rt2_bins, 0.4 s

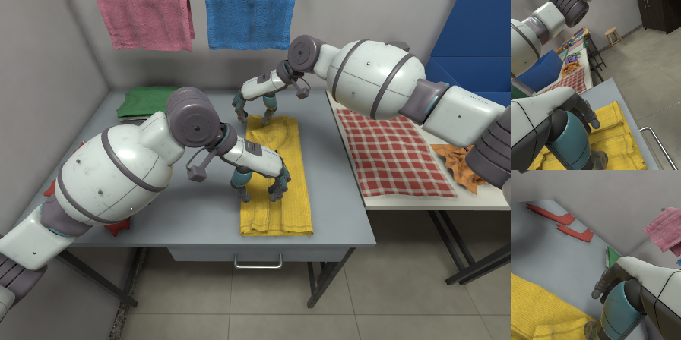R 867 3 874, 15 8 -99, 14 98 10, 43, tips 21 26 153, 30 90 155, 6 90 154. L 569 -11 874, 0 0 -100, -15 99 0, 43, tips 21 -26 153, 30 -90 154, 6 -90 154. Base. Head 0 49. Camera 225 0 1353, 66 0 -75, 0 -100 0

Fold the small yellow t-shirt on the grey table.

0 124 106 133 130 137 91 162 128 128 128 128 128 128 128 128 128 152 145 139 128 129 157 162 128 128 128 128 128 128 128 128 128 128 128 128 128 128
